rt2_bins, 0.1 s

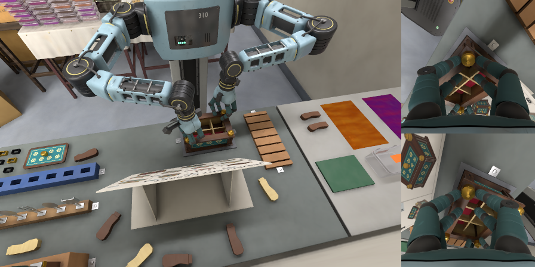R 438 -73 93, -4 9 -100, -92 -39 0, 23, tips 18 -19 131, 19 20 131, -19 19 131, -19 -18 131. L 350 67 93, 7 -8 -99, 79 62 0, 24, tips 19 20 131, 19 -20 131, -19 -19 131, -19 20 131. Base. Camera 840 -119 691, -56 11 -82, 20 98 -1

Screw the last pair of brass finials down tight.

0 131 128 127 128 128 87 242 128 130 127 128 125 126 128 124 126 128 132 126 126 126 128 128 128 89 241 128 126 127 128 132 127 128 132 127 128 124 127 128 128 128
